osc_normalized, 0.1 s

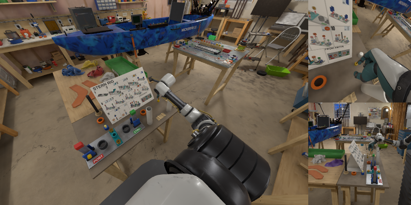R 481 -477 992, 10 23 -97, 69 -72 -10, 15, tips 15 26 124, 15 68 126, 6 43 74, -10 40 66, -21 39 60. Base. Head -41 47. Camera 51 -62 1546, 51 -45 -73, -66 -75 0

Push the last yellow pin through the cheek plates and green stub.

[0.000, 0.004, 0.002, 0.000, 0.000, 0.000, 0.69, 0.000, 0.000, 0.000, 0.000, 0.000, 0.000, 0.000, 0.000, 0.000, 0.000, 0.000, 0.000, 0.000, 0.000, 0.000, 0.000, 0.000, 0.000, 0.000, 0.000]
